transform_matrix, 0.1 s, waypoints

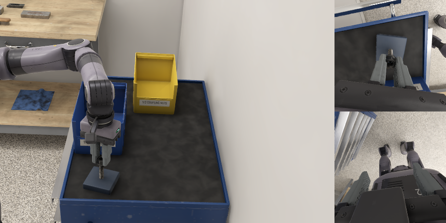R 275 50 245, 0 0 -100, 0 -100 0, 94. L 530 305 90, 1 -1 -100, -91 -41 -1, 20. Camera 1236 -267 858, -54 63 -55, 73 68 7
right matrix: 1.000 0.000 0.000 0.275 0.000 -1.000 0.000 0.050 0.000 0.000 -1.000 0.245; gripper: 0.094
left matrix: 0.412 -0.911 0.013 0.530 -0.911 -0.412 -0.006 0.305 0.011 -0.010 -1.000 0.090; gripper: 0.020

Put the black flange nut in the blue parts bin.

right matrix: 1.000 -0.001 -0.001 0.275 -0.001 -1.000 0.000 0.050 -0.001 0.000 -1.000 0.245
left matrix: 0.663 -0.748 0.009 0.530 -0.748 -0.663 -0.007 0.305 0.011 -0.003 -1.000 0.089; gripper: 0.000
